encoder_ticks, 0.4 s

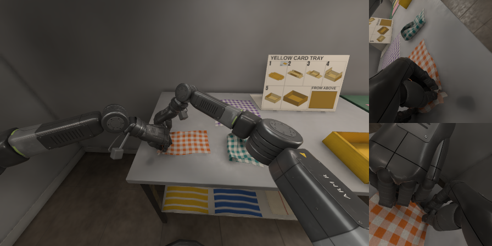R joints 93 1 -78 54 104 -69 -47, 560 122 856, 0 0 -100, -9 100 0, 0, tips 16 38 125, 22 54 127, 7 52 126, -12 47 122, -27 49 109. L joints 97 54 -88 114 97 -50 -32, 471 116 857, 22 -2 -98, -9 100 -4, 0, tips 12 -39 125, 22 -52 126, 3 -53 126, -13 -47 122, -27 -49 109. Torso joints 183. Base. Head 3 32. Camera 164 6 1273, 75 4 -66, 5 -100 -1
3108,2055,1165,2662,3230,1257,1515,0,16,38,125,22,54,127,7,52,126,-12,47,122,-27,49,109,3150,2661,1043,3345,3149,1479,1688,0,12,-39,125,22,-52,126,3,-53,126,-13,-47,122,-27,-49,109,183,0,0,2048,2082,2412

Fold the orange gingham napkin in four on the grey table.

3131,2060,1177,2675,3232,1236,1542,0,20,79,104,19,29,115,5,39,120,-12,47,122,-27,49,109,3189,2644,1056,3343,3168,1418,1717,0,20,-79,103,19,-30,115,5,-41,119,-13,-47,122,-27,-49,109,183,0,0,2048,2083,2412
